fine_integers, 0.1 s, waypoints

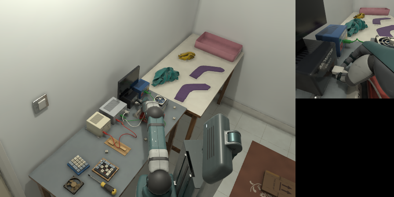R 79 -793 46, 49 -45 -75, -67 -74 1, 6, tips 16 32 124, 16 61 125, 7 45 63. Base. Camera 278 588 1388, -14 -72 -68, -99 9 10
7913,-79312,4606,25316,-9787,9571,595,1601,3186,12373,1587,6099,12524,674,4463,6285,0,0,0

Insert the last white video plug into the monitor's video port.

7988,-79465,4509,25191,-9782,9555,0,1714,4837,11801,1839,4435,11929,671,4465,6277,-1,0,-2
